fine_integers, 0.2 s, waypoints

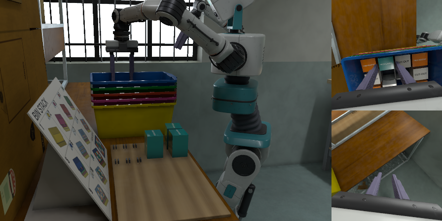R 425 -327 1208, 44 9 -89, -20 -96 -20, 38. L 488 279 1102, 1 0 -100, -83 -55 0, 64. Base. Camera -95 1447 1330, 30 -91 -27, -95 -32 2
42488,-32743,120830,-28945,3657,-6635,3782,48842,27878,110213,27688,-14835,136,6385,0,0,0

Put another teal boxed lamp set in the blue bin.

42486,-32747,120851,-28944,3656,-6637,3782,46907,27915,114211,27657,-14896,152,6385,1,-1,0
